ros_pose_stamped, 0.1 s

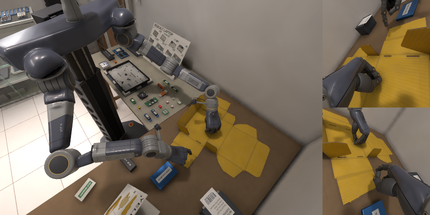R 570 -110 56, 2 9 -100, 85 52 6, 0, tips 33 78 94, 29 110 121, 5 40 64, -10 37 59, -22 37 55. L 643 133 16, 1 -1 -100, -57 82 -1, 0, tips 13 -46 122, 22 -46 124, 5 -49 124, -12 -51 122, -28 -53 109. Base. Camera 647 -390 805, -32 53 -78, 87 50 -2
right_pose: {position: {x: 0.5696, y: -0.1099, z: 0.0563}, orientation: {x: -0.488, y: -0.872, z: -0.042, w: 0.013}}
right_gripper: {position: 0.0000}
right_thumb: {thumb_x: 0.0325, thumb_y: 0.0782, thumb_z: 0.0940}
right_index: {index_x: 0.0290, index_y: 0.1096, index_z: 0.1212}
right_middle: {middle_x: 0.0053, middle_y: 0.0404, middle_z: 0.0641}
right_ring: {ring_x: -0.0101, ring_y: 0.0371, ring_z: 0.0590}
right_little: {little_x: -0.0216, little_y: 0.0374, little_z: 0.0547}
left_pose: {position: {x: 0.6432, y: 0.1330, z: 0.0158}, orientation: {x: -0.297, y: 0.955, z: -0.005, w: 0.006}}
left_gripper: {position: 0.0000}
left_thumb: {thumb_x: 0.0131, thumb_y: -0.0459, thumb_z: 0.1221}
left_index: {index_x: 0.0222, index_y: -0.0457, index_z: 0.1236}
left_middle: {middle_x: 0.0046, middle_y: -0.0488, middle_z: 0.1240}
left_ring: {ring_x: -0.0123, ring_y: -0.0509, ring_z: 0.1217}
left_little: {little_x: -0.0278, little_y: -0.0528, little_z: 0.1087}
base: {forward: 0.0000, left: 0.0000, turn_left: 0.000}

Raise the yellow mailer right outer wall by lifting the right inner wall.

right_pose: {position: {x: 0.5373, y: -0.1406, z: 0.0497}, orientation: {x: -0.487, y: -0.872, z: -0.040, w: 0.016}}
right_thumb: {thumb_x: 0.0329, thumb_y: 0.0774, thumb_z: 0.0940}
right_index: {index_x: 0.0287, index_y: 0.1093, index_z: 0.1214}
right_middle: {middle_x: 0.0053, middle_y: 0.0404, middle_z: 0.0640}
right_ring: {ring_x: -0.0102, ring_y: 0.0373, ring_z: 0.0587}
right_little: {little_x: -0.0213, little_y: 0.0374, little_z: 0.0547}
left_pose: {position: {x: 0.6400, y: 0.1328, z: 0.0011}, orientation: {x: -0.296, y: 0.955, z: -0.001, w: -0.001}}
left_thumb: {thumb_x: 0.0187, thumb_y: -0.0706, thumb_z: 0.1095}
left_index: {index_x: 0.0198, index_y: -0.0344, index_z: 0.1176}
left_middle: {middle_x: 0.0044, middle_y: -0.0418, middle_z: 0.1206}
left_ring: {ring_x: -0.0122, ring_y: -0.0514, ring_z: 0.1217}
base: {forward: 0.0001, left: 0.0000, turn_left: 0.000}
